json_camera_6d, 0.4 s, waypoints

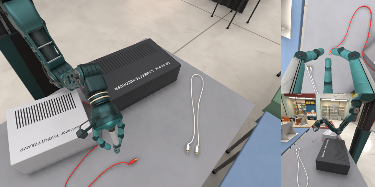R -86 169 592, 16 88 45, -45 -35 82, 24, tips 0 -21 153, 17 10 153, -17 10 153. Base. Camera 1563, 6 -61 -79
{"arm": {"position": [-0.086, 0.169, 0.592], "rotation": [-0.879, 0.337, -0.339, -0.450, -0.345, 0.824], "gripper": 0.024, "thumb": [0.000, -0.021, 0.153], "index": [0.017, 0.010, 0.153], "middle": [-0.017, 0.010, 0.153]}, "base": [0.000, 0.000, 0.000]}

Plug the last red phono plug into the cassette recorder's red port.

{"arm": {"position": [-0.031, 0.226, 0.681], "rotation": [-0.822, 0.418, -0.387, -0.569, -0.640, 0.516], "gripper": 0.024, "thumb": [0.000, -0.021, 0.153], "index": [0.018, 0.010, 0.153], "middle": [-0.017, 0.010, 0.153]}, "base": [0.000, 0.000, 0.000]}
